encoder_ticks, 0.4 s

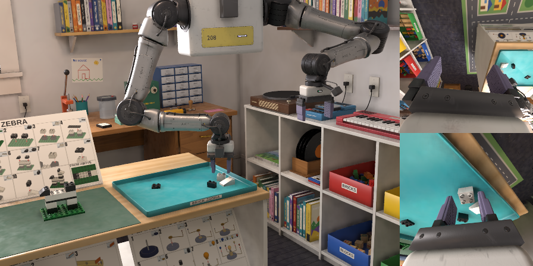R joints 2 27 -65 111 12 -87 93, 196 -83 827, 0 0 -100, 44 90 0, 46. L joints 67 48 -95 121 65 -80 76, 393 192 1039, 0 0 -100, 0 -100 0, 94. Torso joints 537. Base. Camera 1779 -664 1379, -93 29 -24, 31 95 -4
2068,2353,1304,3309,2190,1057,3107,46,2806,2598,969,3429,2785,1142,2913,94,537,0,0,2048

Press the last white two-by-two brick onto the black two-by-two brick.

2063,2345,1303,3258,2183,1101,3098,46,2806,2598,969,3429,2785,1142,2913,94,537,0,0,2048
